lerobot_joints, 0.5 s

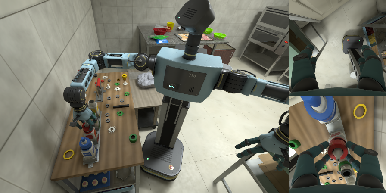R joints 36 86 -39 107 86 -88 98, 409 -430 1019, 0 0 -100, 21 -98 0, 40, tips 19 -28 131, 19 28 131, -19 27 131, -19 -27 131. L joints 106 86 -89 124 -79 104 -50, 362 340 1140, 0 0 -100, 0 -100 0, 112, tips 19 66 131, 19 -66 131, -19 -66 131, -19 66 131. Torso joints 782. Base. Camera 724 -18 1628, -72 -22 -66, -33 94 5
{"right_j1.pos": 35.9, "right_j2.pos": 85.5, "right_j3.pos": -38.9, "right_j4.pos": 107.4, "right_j5.pos": 85.5, "right_j6.pos": -88.0, "right_j7.pos": 97.8, "right_grip.pos": 35, "right_thumb_x.pos": 18.7, "right_thumb_y.pos": -28.0, "right_thumb_z.pos": 130.6, "right_index_x.pos": 18.6, "right_index_y.pos": 27.8, "right_index_z.pos": 130.6, "right_middle_x.pos": -18.6, "right_middle_y.pos": 27.3, "right_middle_z.pos": 130.9, "right_ring_x.pos": -18.6, "right_ring_y.pos": -27.3, "right_ring_z.pos": 130.5, "left_j1.pos": 106.3, "left_j2.pos": 85.9, "left_j3.pos": -88.9, "left_j4.pos": 124.4, "left_j5.pos": -79.0, "left_j6.pos": 103.6, "left_j7.pos": -50.2, "left_grip.pos": 100, "left_thumb_x.pos": 18.6, "left_thumb_y.pos": 66.1, "left_thumb_z.pos": 131.0, "left_index_x.pos": 18.6, "left_index_y.pos": -66.1, "left_index_z.pos": 131.0, "left_middle_x.pos": -18.6, "left_middle_y.pos": -66.1, "left_middle_z.pos": 131.0, "left_ring_x.pos": -18.6, "left_ring_y.pos": 66.1, "left_ring_z.pos": 131.0, "t1.pos": 782.0, "forward.pos": 0.0, "left.pos": 0.0, "turn_left.pos": 0.0}

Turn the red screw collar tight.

{"right_j1.pos": 35.4, "right_j2.pos": 85.3, "right_j3.pos": -38.3, "right_j4.pos": 107.2, "right_j5.pos": 85.6, "right_j6.pos": -88.3, "right_j7.pos": 28.5, "right_grip.pos": 37, "right_thumb_x.pos": 18.8, "right_thumb_y.pos": -28.5, "right_thumb_z.pos": 130.6, "right_index_x.pos": 18.6, "right_index_y.pos": 28.3, "right_index_z.pos": 130.6, "right_middle_x.pos": -18.6, "right_middle_y.pos": 28.8, "right_middle_z.pos": 130.9, "right_ring_x.pos": -18.6, "right_ring_y.pos": -27.9, "right_ring_z.pos": 130.5, "left_j1.pos": 106.3, "left_j2.pos": 85.9, "left_j3.pos": -88.9, "left_j4.pos": 124.4, "left_j5.pos": -79.0, "left_j6.pos": 103.6, "left_j7.pos": -50.2, "left_grip.pos": 100, "left_thumb_x.pos": 18.6, "left_thumb_y.pos": 66.1, "left_thumb_z.pos": 131.0, "left_index_x.pos": 18.6, "left_index_y.pos": -66.1, "left_index_z.pos": 131.0, "left_middle_x.pos": -18.6, "left_middle_y.pos": -66.1, "left_middle_z.pos": 131.0, "left_ring_x.pos": -18.6, "left_ring_y.pos": 66.2, "left_ring_z.pos": 131.0, "t1.pos": 782.0, "forward.pos": 0.1, "left.pos": 0.1, "turn_left.pos": 0.0}
